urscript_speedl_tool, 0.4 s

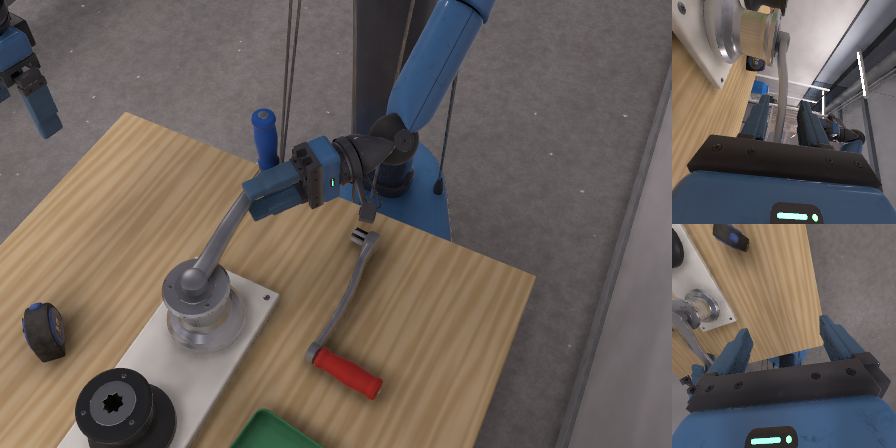R -405 601 586, -1 100 -7, -82 3 57, 94. L -112 720 528, -88 2 -48, -1 -100 -3, 40. Base. Camera 862, 0 83 56, 100 0 0

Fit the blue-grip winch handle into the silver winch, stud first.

speedl(in_tool([0.000, 0.000, 0.000, 0.00, 0.00, 0.00]), a=5) # right
rq_move(0) # right
speedl(in_tool([-0.002, 0.000, -0.057, 0.00, 0.00, 0.00]), a=5) # left
rq_move(145) # left
set_base([0.000, 0.000, 0.000])
